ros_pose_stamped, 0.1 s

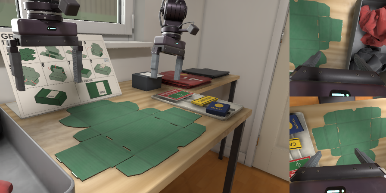R 474 -181 146, -6 17 -98, 7 98 17, 110. L 511 181 173, 0 0 -100, 1 100 0, 110. Base. Camera 78 354 276, 64 -70 -30, -73 -68 4
right_pose: {position: {x: 0.4738, y: -0.1814, z: 0.1459}, orientation: {x: -0.030, y: -0.995, z: -0.085, w: 0.032}}
right_gripper: {position: 0.1100}
left_pose: {position: {x: 0.5114, y: 0.1806, z: 0.1732}, orientation: {x: 0.003, y: 1.000, z: 0.001, w: 0.001}}
left_gripper: {position: 0.1100}
base: {forward: 0.0000, left: 0.0000, turn_left: 0.000}

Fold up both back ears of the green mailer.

right_pose: {position: {x: 0.4878, y: -0.1824, z: 0.1553}, orientation: {x: -0.018, y: -0.998, z: -0.053, w: 0.021}}
left_pose: {position: {x: 0.5113, y: 0.1806, z: 0.1728}, orientation: {x: 0.003, y: 1.000, z: 0.002, w: 0.001}}
base: {forward: 0.0001, left: -0.0003, turn_left: 0.000}
